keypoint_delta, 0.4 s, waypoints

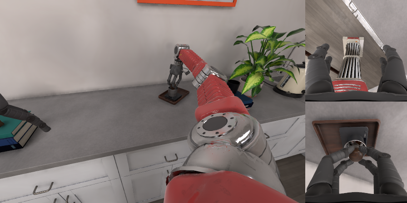R 147 390 800, -10 99 9, -66 0 -75, 9, tips 20 -11 144, 18 14 144, -18 13 144, -18 -14 145. L -347 249 189, 0 100 0, 52 0 86, 126, tips 18 74 147, 18 -74 147, -18 -74 147, -18 74 147. Camera 1406, 0 56 83, 100 0 0

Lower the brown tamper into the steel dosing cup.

R500503499495501494507501508t497521489i503461472m503462472r503540471 L500500500500500499500500499
